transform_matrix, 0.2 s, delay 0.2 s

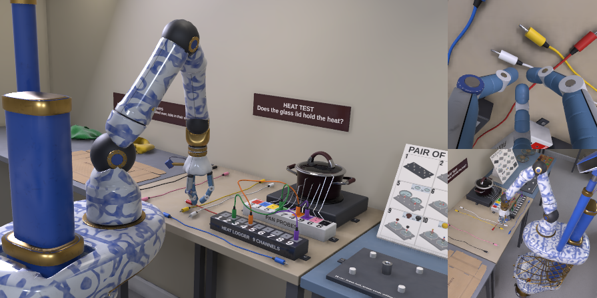R 416 -27 53, 3 0 -100, 100 -4 3, 12, tips 0 -14 147, 12 7 147, -12 7 146. Base. Camera -822 -814 590, 84 48 -24, 50 -87 4
matrix: 0.042 0.999 0.033 0.416 0.999 -0.042 -0.003 -0.027 -0.001 0.033 -0.999 0.053; gripper: 0.012; thumb: 0.000 -0.014 0.147; index: 0.012 0.007 0.147; middle: -0.012 0.007 0.146
base: 0.000 0.000 0.000

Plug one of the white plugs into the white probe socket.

matrix: 0.042 0.999 0.035 0.416 0.999 -0.042 -0.002 -0.027 -0.001 0.035 -0.999 0.052; gripper: 0.019; thumb: 0.000 -0.024 0.147; index: 0.016 0.009 0.147; middle: -0.016 0.010 0.146
